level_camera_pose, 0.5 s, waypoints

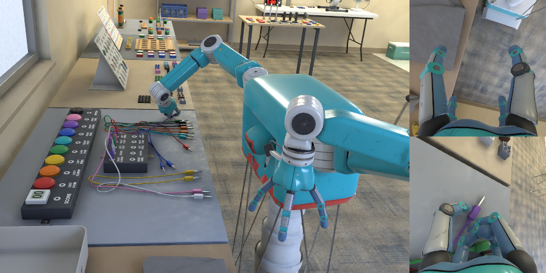R -107 704 1797, 22 70 68, 95 0 -31, 25, tips 0 -23 123, -12 0 96, 0 15 123, 17 0 76. L 199 481 705, 0 100 0, 31 0 95, 126, tips 0 73 123, 73 0 123, 0 -73 123, -73 0 123. Base. Camera 1506, 3 41 91, 100 -6 0
R473676699522570568595500469025t500500500i500500500m500500500r500500500 L550620426500600500531500595126t500500500i500500500m500500500r500500500 B500500500

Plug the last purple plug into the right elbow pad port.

R473678699522570568595500469025i494500488m500500499r500500504
